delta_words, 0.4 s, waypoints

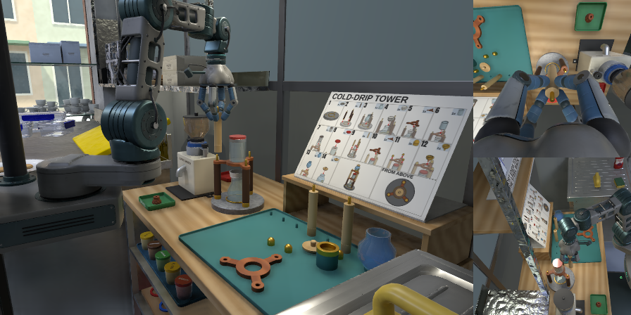R -62 110 1075, 0 100 0, 22 0 97, 20, tips 0 -19 157, 19 0 157, 0 20 156, -20 0 156. Base. Camera 1192, 0 23 97, 100 0 0

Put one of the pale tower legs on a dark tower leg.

R left 7 down 4 away 51 tipaway 0 close 15t500505498i493500497m500493497r507500497 B500500500
